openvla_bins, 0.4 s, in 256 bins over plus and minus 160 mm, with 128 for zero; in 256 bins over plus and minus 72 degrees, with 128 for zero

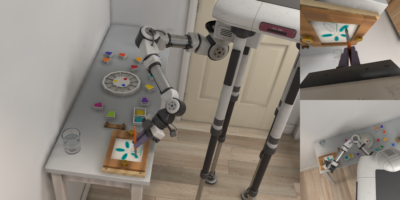R -56 176 1372, -70 66 26, 31 61 -73, 9. Base. Camera 1099, 5 -78 -63

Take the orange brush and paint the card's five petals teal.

119 121 135 128 128 128 1 128 128 128
